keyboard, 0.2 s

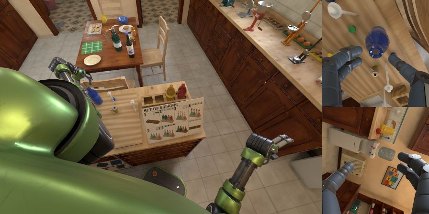R 607 634 165, 94 24 25, 12 -90 41, 80, tips 0 -49 146, 12 48 147, -12 48 147. L -556 706 627, -3 100 -5, 50 6 87, 47, tips 0 33 145, 12 -31 146, -12 -31 147. Base. Camera 934, 0 85 53, 100 0 0

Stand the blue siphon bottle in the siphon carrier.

L> f8 w1 q1
